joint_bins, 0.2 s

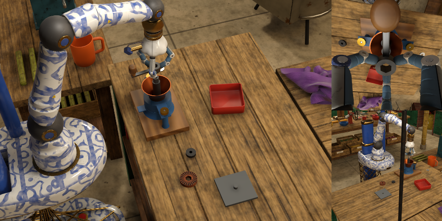R joints -5 12 15 98 -2 72 -47, 450 130 1020, -4 0 -100, 38 92 -1, 32, tips 0 -26 132, 20 12 132, -20 12 132. Torso joints 464. Base. Camera 179 -1192 2295, 15 66 -74, 96 -27 -5

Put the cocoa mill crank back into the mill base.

128 127 128 131 128 125 127 32 128 128 128 128 128 128 128 128 128 128 128 128 128
